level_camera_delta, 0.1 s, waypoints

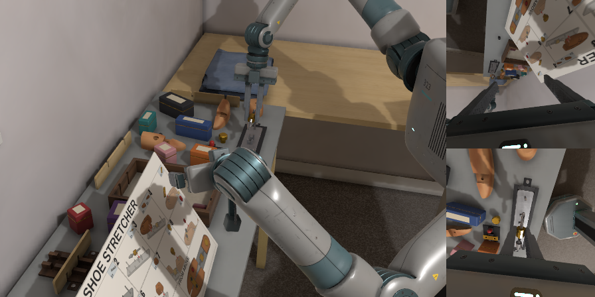R 109 805 1395, -5 98 -20, 98 0 -22, 22. L -24 620 844, -24 56 79, -95 2 -31, 128. Base. Camera 905, 1 55 83, 100 -2 0

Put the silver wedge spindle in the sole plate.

R501515500500498500478 L500500501500500500500
